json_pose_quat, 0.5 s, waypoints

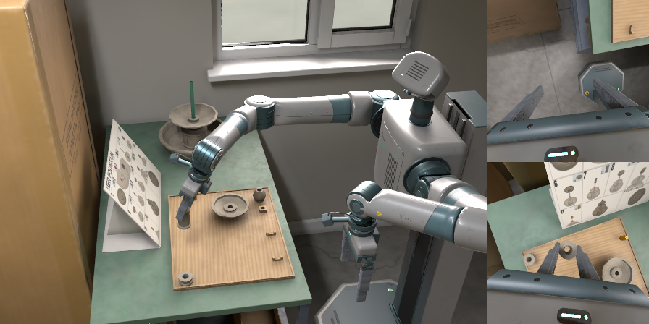R 776 -3 162, 31 -15 -94, -45 -89 -1, 40. L 346 392 233, 0 0 -100, 0 -100 0, 128. Base. Camera 757 1366 1321, -10 -81 -58, -99 12 0
{"right": {"position": [0.776, -0.003, 0.162], "rotation": [0.038, 0.957, -0.229, 0.172], "gripper": 0.040}, "left": {"position": [0.346, 0.392, 0.233], "rotation": [0.001, 1.000, 0.001, -0.001], "gripper": 0.128}, "base": [0.000, 0.000, 0.000]}

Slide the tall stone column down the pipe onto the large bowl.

{"right": {"position": [0.756, -0.198, 0.264], "rotation": [0.047, 0.947, -0.269, 0.166], "gripper": 0.030}, "left": {"rotation": [0.000, 1.000, 0.001, 0.000]}}
